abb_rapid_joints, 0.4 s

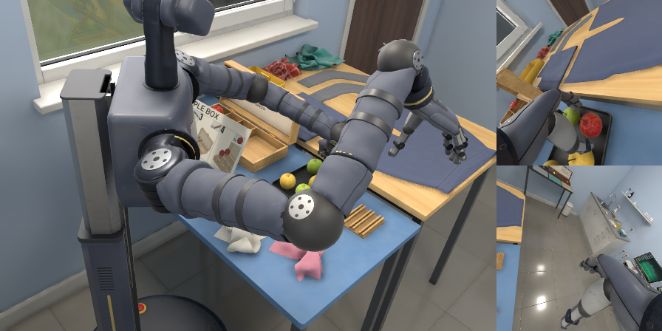R joints 111 44 -72 92 -101 97 -135, 568 -224 536, 0 0 -100, 100 0 0, 96, tips 15 -12 123, 21 106 124, 4 106 125, -13 107 122, -28 104 102. L joints 60 36 -76 75 36 -99 120, 594 334 77, 0 0 -100, -14 -99 0, 68, tips 15 -5 125, 24 -88 126, 6 -88 126, -10 -40 66, -22 -39 59. Torso joints 727. Base. Camera 121 -965 1061, 11 79 -60, 99 -9 7
T_ROB_R: MoveAbsJ [111.3,44.5,-71.8,91.9,-100.9,97.3,-135.1], vmax, fine, tool0;
T_ROB_R: g_MoveTo 96.0;
T_ROB_R: Set_thumb [14.9,-12.0,123.1];
T_ROB_R: Set_index [21.1,105.6,124.2];
T_ROB_R: Set_middle [4.0,106.3,125.3];
T_ROB_R: Set_ring [-12.5,106.7,121.6];
T_ROB_R: Set_little [-28.1,104.4,102.2];
T_ROB_L: MoveAbsJ [60.4,36.2,-76.1,75.1,36.3,-99.0,120.1], vmax, fine, tool0;
T_ROB_L: g_MoveTo 67.9;
T_ROB_L: Set_thumb [14.7,-5.4,124.9];
T_ROB_L: Set_index [23.8,-88.4,125.7];
T_ROB_L: Set_middle [5.9,-88.2,125.7];
T_ROB_L: Set_ring [-9.9,-39.7,65.9];
T_ROB_L: Set_little [-21.7,-39.1,59.5];
Set_torso [726.6];
Set_base [0.0,0.0,0.0];

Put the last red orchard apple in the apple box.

T_ROB_L: MoveAbsJ [58.4,34.7,-76.4,71.9,34.9,-96.1,120.5], vmax, fine, tool0;
T_ROB_L: g_MoveTo 68.0;
T_ROB_L: Set_thumb [14.8,-5.3,124.9];
T_ROB_L: Set_index [23.8,-88.6,125.7];
T_ROB_L: Set_middle [5.8,-88.4,125.7];
T_ROB_L: Set_ring [-9.9,-40.0,65.4];
T_ROB_L: Set_little [-21.0,-39.4,58.6];
Set_base [0.1,0.0,0.0];
